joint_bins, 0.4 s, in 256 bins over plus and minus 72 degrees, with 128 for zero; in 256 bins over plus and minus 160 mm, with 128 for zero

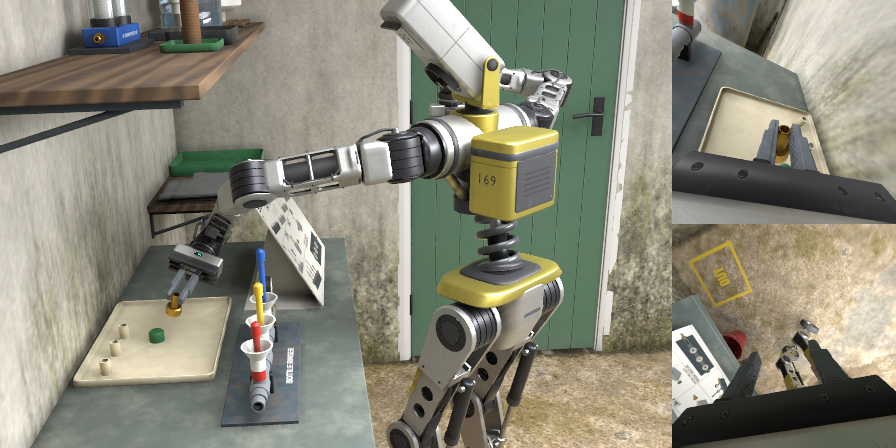R joints 110 69 -89 127 -72 101 106, 327 -261 1087, 0 0 -100, -72 -69 0, 66. L joints 80 55 -117 71 54 -107 -16, 371 576 901, -45 80 -40, 75 58 32, 17. Torso joints 438. Base. Camera -946 1242 1529, 72 -62 -32, -66 -75 -3

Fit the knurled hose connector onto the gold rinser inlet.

128 128 128 128 128 128 128 153 125 124 145 122 142 120 170 1 128 128 128 128
